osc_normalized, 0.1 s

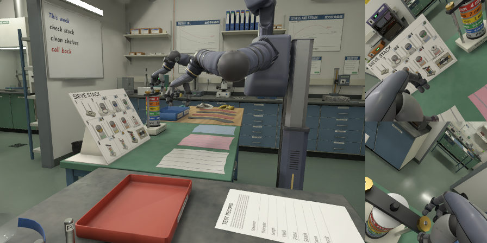R 651 -129 1072, 0 1 -100, 100 -1 0, 21, tips 10 22 124, 20 70 126, 6 45 70, -10 42 62, -22 41 56. L 409 249 1033, 0 0 -100, -100 1 0, 55, tips 15 -12 124, 24 -82 126, 6 -82 125, -10 -41 66, -22 -39 59. Base. Camera 118 1311 1150, 25 -95 -18, -97 -25 1

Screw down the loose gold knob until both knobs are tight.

[0.000, 0.000, 0.000, 0.000, 0.000, 0.000, 0.80, -0.014, 0.018, -0.003, 0.012, -0.017, -0.003, 0.000, 0.000, 0.000, 0.000, 0.000, 0.000, 0.000, 0.000, 0.000, 0.000, 0.000, 0.000, 0.000, 0.000, 0.000, -0.15, 0.000, 0.000, 0.000, 0.000, 0.000, 0.000, 0.000, 0.000, 0.000, 0.000, 0.000, 0.000, 0.000, 0.000, 0.000, 0.000, 0.000, 0.000]
